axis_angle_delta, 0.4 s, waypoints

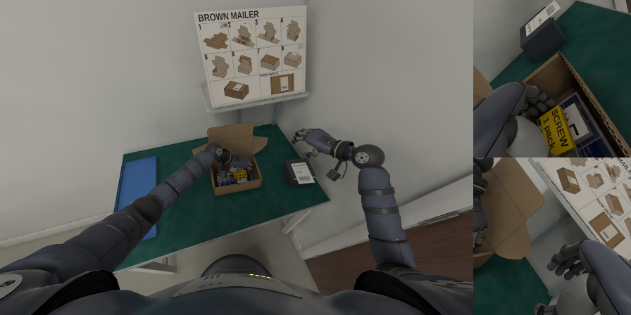R 544 -256 996, 46 16 -87, 63 63 45, 50, tips 15 14 125, 21 79 126, 4 79 125, -12 80 122, -28 82 109. L 547 -20 795, 2 -3 -100, -23 97 -4, 78, tips 14 0 124, 21 -93 125, 4 -93 125, -13 -94 122, -27 -94 107. Base. Head 0 52. Camera 125 0 1468, 62 0 -79, 0 -100 0

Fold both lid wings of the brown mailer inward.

right position: 0.0 0.0 0.0; gripper: 5.1; thumb: 0.0 0.0 0.0; index: 0.0 0.0 0.0; ring: 0.0 0.0 0.0
left position: -0.6 1.1 7.6; rotation: -0.66 0.50 0.56 14.2; gripper: 7.9; thumb: 0.0 0.0 0.0; index: 0.0 0.0 0.0; middle: 0.0 0.0 0.0; ring: 0.0 0.1 0.0; little: 0.0 -0.1 -0.1
base: 0.0 0.0 0.0
head: 0.0 -0.1
